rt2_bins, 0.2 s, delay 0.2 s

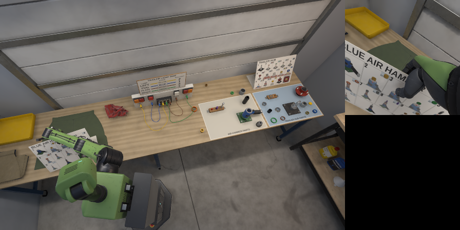R 662 -368 235, -1 32 -95, 44 -85 -29, 31, tips 15 23 124, 21 68 125, 4 68 125, -12 69 122. Base. Camera -267 30 1600, 4 -46 -89, -100 -9 0

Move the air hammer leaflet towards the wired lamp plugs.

0 128 128 128 128 128 128 210 128 130 128 128 125 128 128 125 128 128 125 128 128 128 128
